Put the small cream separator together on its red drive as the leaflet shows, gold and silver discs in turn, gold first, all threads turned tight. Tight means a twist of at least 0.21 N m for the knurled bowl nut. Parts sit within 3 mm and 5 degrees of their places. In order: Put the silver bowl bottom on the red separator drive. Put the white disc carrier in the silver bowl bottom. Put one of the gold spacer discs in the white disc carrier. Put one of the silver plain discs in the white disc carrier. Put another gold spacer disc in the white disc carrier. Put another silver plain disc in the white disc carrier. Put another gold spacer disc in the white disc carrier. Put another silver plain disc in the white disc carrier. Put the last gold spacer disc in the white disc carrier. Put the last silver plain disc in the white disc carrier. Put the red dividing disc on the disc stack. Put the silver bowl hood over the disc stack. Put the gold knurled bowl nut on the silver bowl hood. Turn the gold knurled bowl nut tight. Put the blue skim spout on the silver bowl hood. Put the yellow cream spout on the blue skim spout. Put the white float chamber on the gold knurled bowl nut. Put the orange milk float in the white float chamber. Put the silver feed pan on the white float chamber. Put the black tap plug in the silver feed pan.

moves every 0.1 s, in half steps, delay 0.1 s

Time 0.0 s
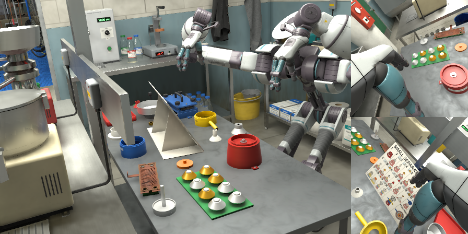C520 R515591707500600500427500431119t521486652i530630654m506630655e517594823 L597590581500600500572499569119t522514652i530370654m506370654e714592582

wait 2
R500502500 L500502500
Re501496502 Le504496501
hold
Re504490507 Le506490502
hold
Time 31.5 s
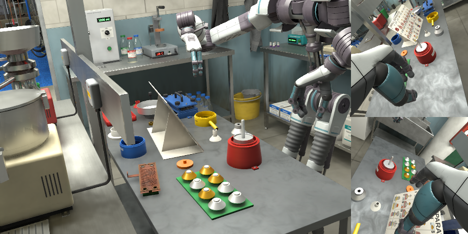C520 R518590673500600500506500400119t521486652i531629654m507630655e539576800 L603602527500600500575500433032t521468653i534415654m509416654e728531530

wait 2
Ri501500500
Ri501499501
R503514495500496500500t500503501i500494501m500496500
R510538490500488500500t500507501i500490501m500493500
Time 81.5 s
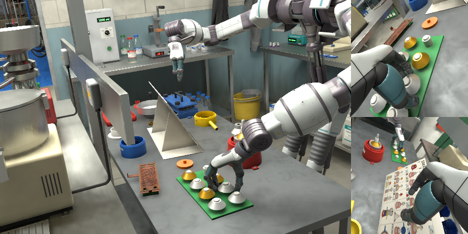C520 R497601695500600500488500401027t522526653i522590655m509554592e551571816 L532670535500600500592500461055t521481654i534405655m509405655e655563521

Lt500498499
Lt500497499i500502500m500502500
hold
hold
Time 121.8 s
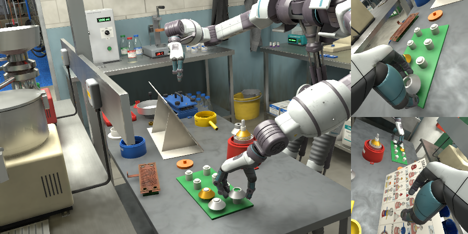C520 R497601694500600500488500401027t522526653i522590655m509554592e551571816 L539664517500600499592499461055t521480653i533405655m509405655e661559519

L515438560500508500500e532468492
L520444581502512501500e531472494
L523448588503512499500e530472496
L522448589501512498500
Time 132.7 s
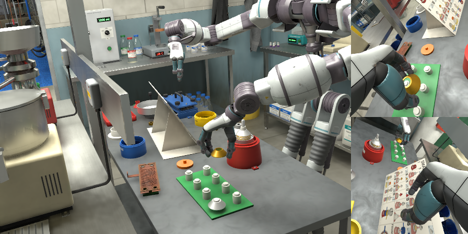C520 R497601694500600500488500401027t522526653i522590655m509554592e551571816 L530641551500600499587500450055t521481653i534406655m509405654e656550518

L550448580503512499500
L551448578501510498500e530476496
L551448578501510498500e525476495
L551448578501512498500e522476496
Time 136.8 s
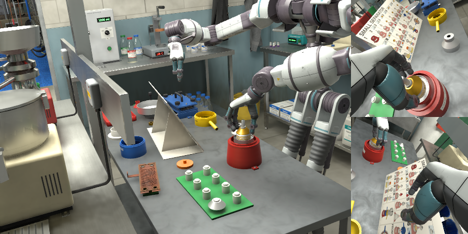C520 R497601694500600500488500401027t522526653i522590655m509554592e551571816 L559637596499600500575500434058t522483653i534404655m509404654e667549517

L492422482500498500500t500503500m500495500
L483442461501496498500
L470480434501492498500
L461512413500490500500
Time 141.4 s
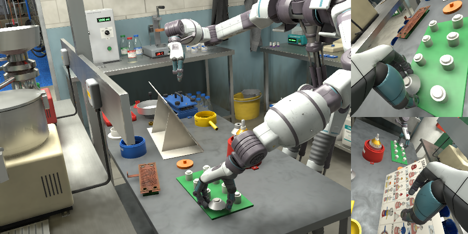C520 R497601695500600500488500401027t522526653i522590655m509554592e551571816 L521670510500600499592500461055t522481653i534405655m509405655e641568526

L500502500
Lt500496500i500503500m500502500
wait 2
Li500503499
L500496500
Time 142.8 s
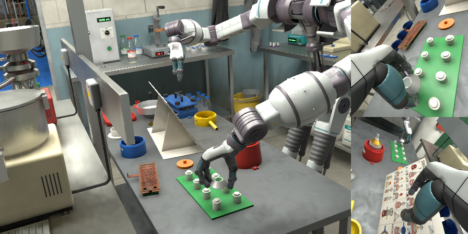C520 R497602694500600500488500401027t522526653i522590655m509554592e551571816 L525653518500600499591499458055t521481654i534406655m509405655e650557520

L539452587503510499500
L541458588501510498500
L538454589501510498500
L538454589503510499500
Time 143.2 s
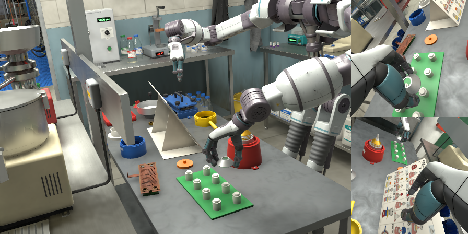C520 R497602695500600500488500401027t522526653i522590655m509554592e551571816 L533643537500600498588500452055t523481654i533405655m508405655e660550518

L538454589503512499500t499496500
L539454587503512499500e525478495
L539454587501510498500e520478497
L539456587501510498500e520482497
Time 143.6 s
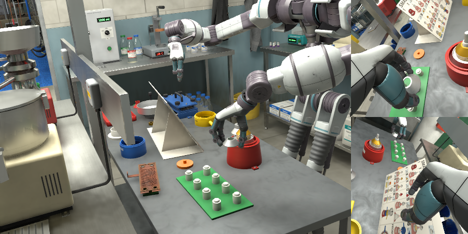C520 R497601694500600500488500401027t522526653i522590655m509554592e551571816 L541633555499600499584500445055t522480654i533405655m508405655e667545517

L538454589503510499500e514482499
L539456587503510499500e512488500
L537452586501510498500e510486499
L539458587501510498500
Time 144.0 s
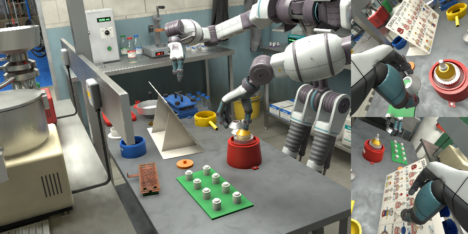C520 R497601695500600500488500401027t522526653i522590655m509554592e551571816 L549623574499600499580500440055t521480654i533405655m508405655e671542516

L537474584501510498500
L533496577503508499500
L524522556
L514542533
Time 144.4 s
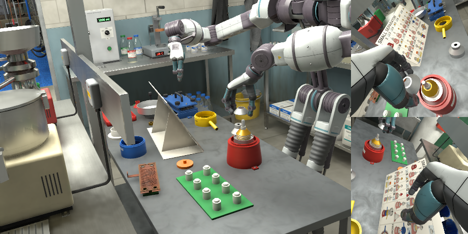C520 R497601695500600500488500401027t522526653i522590655m509554592e551571816 L557618591500600499575499434055t521480654i533405655m508405655e671541516

L506550515
L501548503
L499548497500500500500
L501550498e490512501
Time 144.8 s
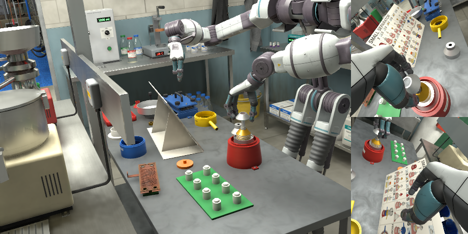C520 R497601694500600500488500401027t522526653i522590655m509554592e551571816 L559627596500600500575500434055t521480654i533405655m508405655e669545517

L500546500
L498538499
L500522500
hold
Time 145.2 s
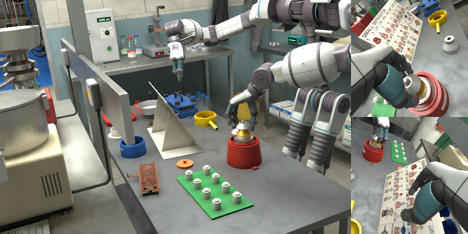C520 R497601695500600500488500401027t522526653i522590655m509554592e551571816 L559636596500600500575500434055t521480654i533405655m508405655e667548517

hold
hold
L499502502495500502500
L498504504492500502500
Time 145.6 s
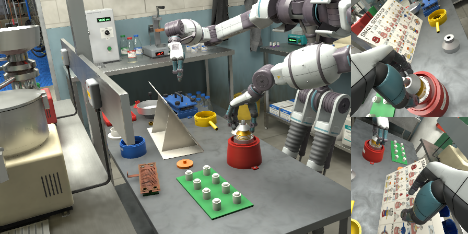C520 R497601695500600500488500401027t522526653i522590655m509554592e551571816 L559637596500600500575500434055t521480654i533405655m508405655e667548517

L498508504
L499512502
L500516500
L500518500
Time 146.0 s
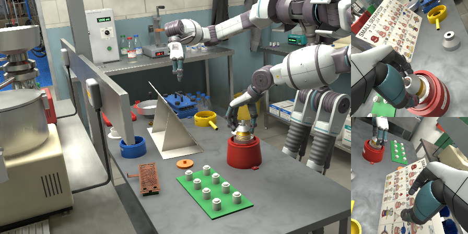C520 R497601695500600500488500401027t522526653i522590655m509554592e551571816 L559639596499600496575498434055t521480654i533405655m508405655e666549517

L500512500
hold
hold
hold
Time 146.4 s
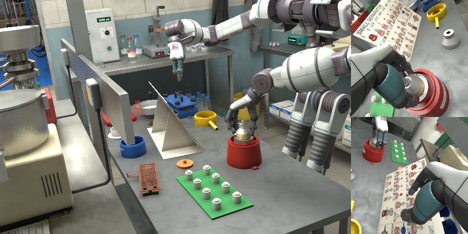C520 R497601694500600500488500401027t522526653i522590655m509554592e551571816 L559641596499600496575498434055t521480654i533405655m508405655e665550517

Rt500496500i500506501m499500505
Rt499484502i502516502m498506527
Rt500473501i506530501m498534552
Rt500470499i506527499m501562553
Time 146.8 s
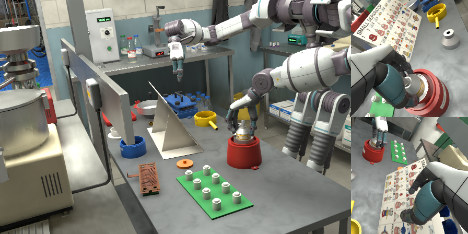C520 R497601694500600500488500401035t521520654i523597656m507554602e551571816 L559641596499600496575498434055t521480654i533405655m508405655e665550517

Rt500476497i508521497m502561532
Ri506510497m501542509
Rm501521500
hold
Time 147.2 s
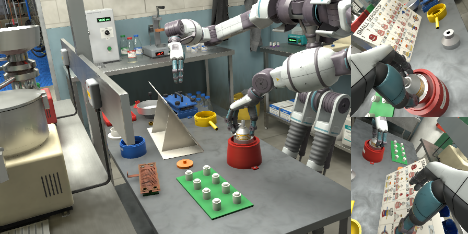C520 R497601695500600500488500401115t521489652i532627654m509620655e551571816 L559641596499600496575498434055t521480654i533405655m508405655e665550517

hold
R488506518500506500500t500507501i500494501m500496500 Lt500498500i500501500
R476514539500512500500t500510501i500490501m500492500 Lt500499500i500501500m500501500
R463522564500518500500t500512501i500488501m500489500 Lt500501500i500499500m500499500
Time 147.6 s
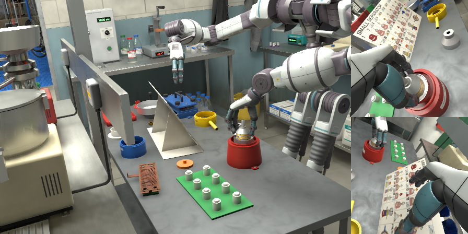C520 R496602696500600500487500401119t521488652i533628654m509629654e552570817 L559641596499600496575498434055t521481654i533405655m508405655e665550517

R455526578500522500500t500511500i501489500m500489500 L502496501
R449528586500526500500t500511500i501490500m500489500e540450549 L500476500t500501500i500498500m500498500
R447530585499526502500t500511500i500490500m500489500 L500450500t500502500m500498500
R446530587499526502500t500511500i500490500m500489500 L500422500t500504500i500496500m500496500
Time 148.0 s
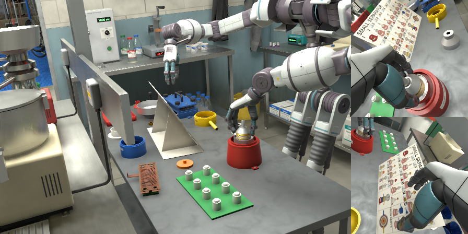C520 R488607711500600500472500404090t521504653i534613655m509615654e559563826 L559640596499600496575498434057t521482654i534404655m509404655e666549517

R448532588500526500500t500511500i500489500m500489500 L500410496t500506500i500494500m500494500e519462494
R448530588502526501500t500510500i500489500m500489500 L505414473500498500500t500504500
R448530588502526501500t500509500i500495500m500489500 L513430448500496500500
R448530588502526501500t500502500i500495500m500495500 L522454418501492498500
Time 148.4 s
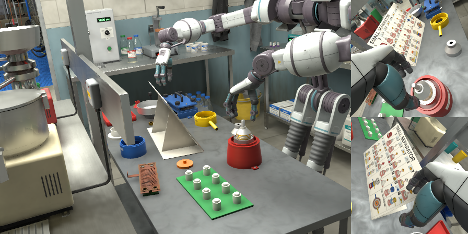C520 R476613729500600500454500411063t521517653i534599655m509601654e566554833 L559622594498600496575499434068t521487654i534398655m509398655e671542517

R449528586500526500500t500502500i500496500m500496500 L525470400503492499500
R448528583500524500500t500499500i500499500m500499500 L524478393503492499500t500500499
R447530585501524503500t500506499i500498499m500496499 L524480393501490498500
R446532587502526501500t500502500i500499500m500499500 L524480393501490498500
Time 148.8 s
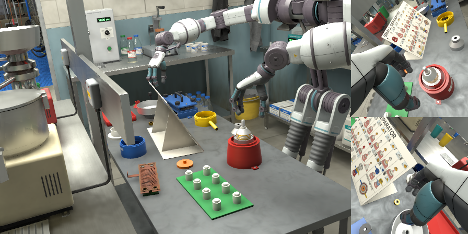C520 R465619748501600500438500421053t521521653i534594655m509594654e569549836 L564614575499600497579500438069t521487654i534398655m509397655e687539517

R447532589502526501500t500504500i500497500m500498500 L524480393501490498500
R448530588502526501500t500499501i500500501m500501501 L526480393501490498500
R448530588502526501500t500499500 L526480393500492500500
R447528585502526501500i500501500 L524480393500492500500
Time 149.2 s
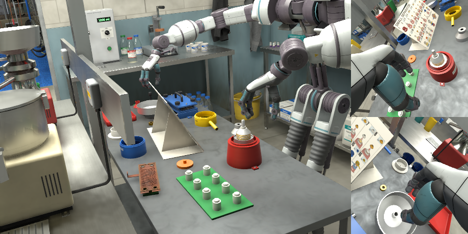C520 R454626766501600500425500434048t521524653i534592655m509592654e570548836 L569610552499600498583500444069t521487653i534398655m509397655e699537519

R447530585502526501500 L523480394501490498500
R446530587502526501500 L523480394501490498500
R446530587502526501500e484522487 L523480394500490500500
R445530584502526501500e482526483 L525480395500490500500
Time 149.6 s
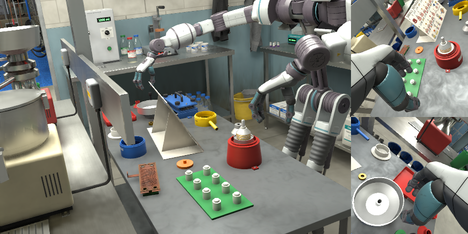C520 R443632785501600500414501450050t521523653i534593655m509593655e569553835 L575606530500600500586500450069t521487653i534398655m509397655e706535521

R447530585501526503500e483536482 L523482403500492500500
R447532585502526501500e479542475 L519486424501494498500
R446530587502526501500 L513490448
R446528582502524501500 L504494475498498499500
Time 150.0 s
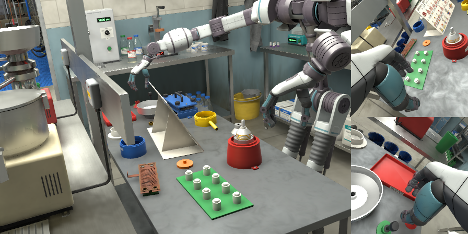C520 R432639803501600499406501467050t521523653i534593655m509593655e565560830 L580602510499600501589501455069t521487653i534398655m509397655e709534522

R452530576504522502500
R462522557504518502500 L500500500
R473512538502514501500
R486504517
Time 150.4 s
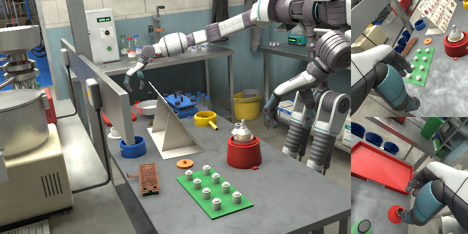C520 R422644819501600500402501482050t521523653i534593655m509593655e558568823 L580601507500600500590500456069t521487653i534398655m509397655e709534522

R495502504
hold
R500500500502500501500
R500504500
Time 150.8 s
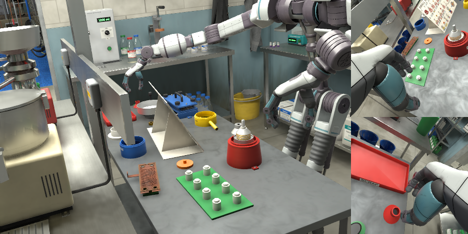C520 R421645822501600500401501485050t521523653i534593655m509593655e556569821 L580601507500600500590500456069t521487653i534398655m509397655e709534522

R503524499
R505548498
R508568498
R507574499
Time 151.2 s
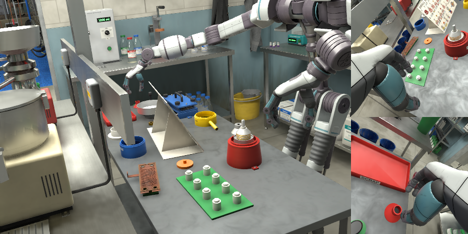C520 R421650822500600500401500485050t521523653i534593655m509593655e557571820 L580601507500600500590500456069t521487653i534398655m509397655e709534522

R504568500
R501556498
R500542500 L500500500
R500530500
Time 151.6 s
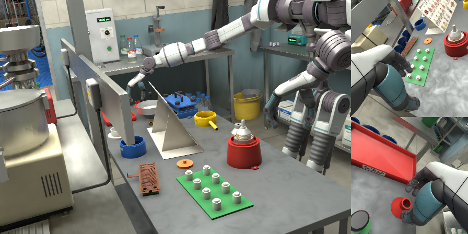C520 R422664822500600500401500485050t521523653i534593655m509593655e555579816 L580601507500600500590500456069t521487653i534398655m509397655e709534522

R500514500
hold
hold
hold
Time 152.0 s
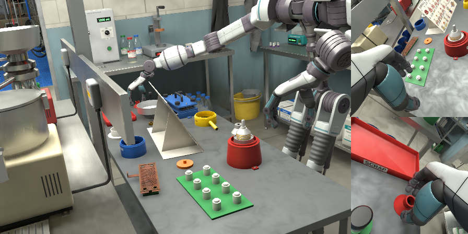C520 R422668822500600500401500485050t521523653i534593655m509593655e555581814 L580601507500600500590500456069t521487653i534398655m509397655e709534522

Rt500502500i500498500m500498500
Rt500505500i500495500m500495500
Ri500495500m500494500
Rt500504500i500495500m500495500
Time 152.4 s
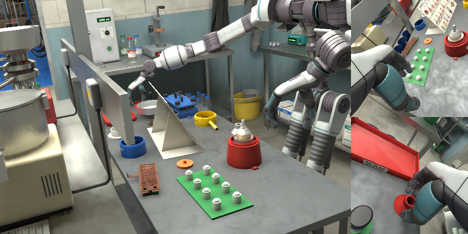C520 R422668822500600500401500485044t521526653i534590655m509590655e555581814 L580601507500600500590500456069t521487653i534398655m509397655e709534522

Rt500504500i500495500m500494500
Ri500495500m500495500
Rt500504500i500495500m500494500
Rt500504500i500495500m500494500
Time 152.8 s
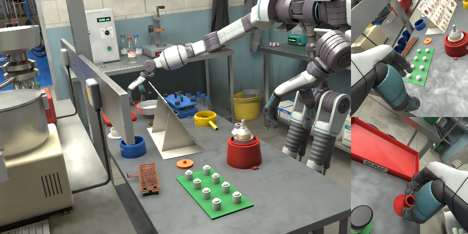C520 R422668822500600500401500485033t522530653i534584655m509583655e555581814 L580601507500600500590500456069t521487653i534398655m509397655e709534522

Rt500504500i500495500m500494500
Rt500504500i500495500m500494500
Rt500499500i500495500m500499500
Ri500495500m500500499
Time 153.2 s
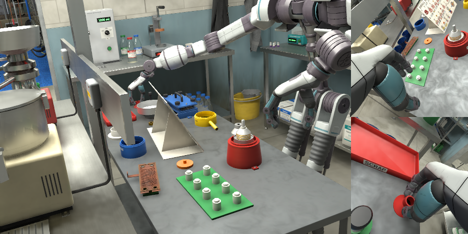C520 R422667822500600500401500485025t522533654i534578655m509578656e555581814 L580601507500600500590500456069t521487653i534398655m509397655e709534522

Ri500495500
Rt500501500i500497500
Rt500506499i500499499m500497499
Rt500508499i499499499m500496499
